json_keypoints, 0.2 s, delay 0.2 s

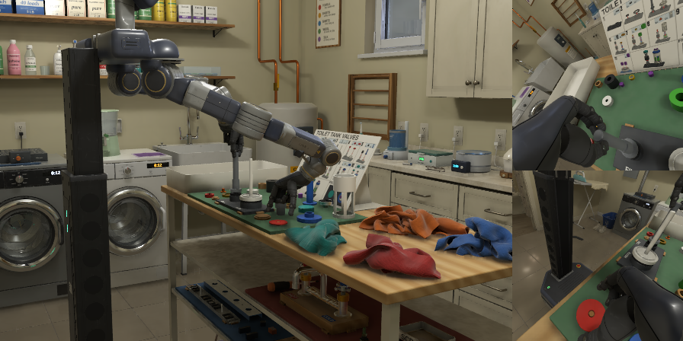R 418 -316 63, -40 -14 -91, -33 94 0, 54, tips 15 -2 125, 15 91 128, 6 44 74, -9 40 66, -21 39 59. L 442 43 202, 1 3 -100, -73 -69 -3, 13, tips 15 -32 124, 23 -60 125, 7 -60 125, -10 -43 56, -22 -42 51. Base. Camera -468 -1840 451, 46 87 -15, 88 -47 0
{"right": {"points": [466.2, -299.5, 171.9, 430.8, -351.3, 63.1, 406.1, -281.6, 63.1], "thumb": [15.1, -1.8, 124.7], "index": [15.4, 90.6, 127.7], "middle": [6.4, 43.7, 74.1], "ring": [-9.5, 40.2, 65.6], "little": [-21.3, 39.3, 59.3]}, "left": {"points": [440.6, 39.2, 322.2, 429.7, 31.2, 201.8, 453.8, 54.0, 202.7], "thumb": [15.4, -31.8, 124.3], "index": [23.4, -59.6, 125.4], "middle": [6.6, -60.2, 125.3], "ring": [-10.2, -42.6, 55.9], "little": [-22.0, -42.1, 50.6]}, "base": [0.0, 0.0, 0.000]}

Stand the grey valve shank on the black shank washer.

{"right": {"points": [466.1, -299.4, 171.2, 430.8, -351.6, 62.4, 405.8, -281.1, 62.4], "thumb": [15.1, -2.1, 124.6], "index": [15.5, 95.4, 125.5], "middle": [6.3, 43.7, 73.8], "little": [-21.0, 39.4, 59.0]}, "left": {"points": [440.0, 39.2, 320.5, 432.8, 39.0, 200.3, 451.8, 45.2, 200.8], "thumb": [15.5, -45.5, 120.3], "index": [22.3, -53.6, 123.5], "middle": [6.2, -52.0, 122.0], "ring": [-10.5, -42.1, 55.8], "little": [-21.3, -41.3, 51.0]}, "base": [0.1, 0.0, 0.000]}
